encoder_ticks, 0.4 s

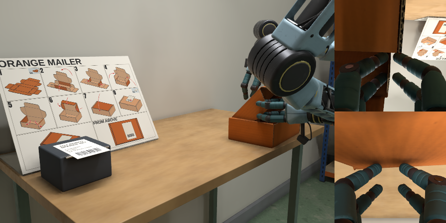R joints 39 20 -47 94 35 -101 -43, 495 -98 905, 14 0 -99, -1 100 0, 25, tips 18 -20 131, 19 21 131, -19 20 131, -19 -20 131. L joints 37 19 -112 100 -52 -103 22, 392 32 890, 100 3 -8, -3 100 -2, 6, tips 19 12 130, 19 -10 131, -19 -11 131, -19 11 131. Torso joints 765. Base. Camera -29 841 1057, 70 -69 -19, -70 -71 -1
2488,2270,1508,3121,2451,898,1555,25,18,-20,131,19,21,131,-19,20,131,-19,-20,131,2466,2262,770,3183,1460,879,2304,6,19,12,130,19,-10,131,-19,-11,131,-19,11,131,765,0,0,2048

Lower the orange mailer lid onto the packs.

2487,2271,1508,3120,2451,900,1555,25,19,-20,132,19,20,131,-19,20,131,-19,-21,131,2294,2377,1012,3464,1588,847,2088,25,19,20,131,19,-21,131,-19,-26,130,-19,21,131,766,0,0,2048
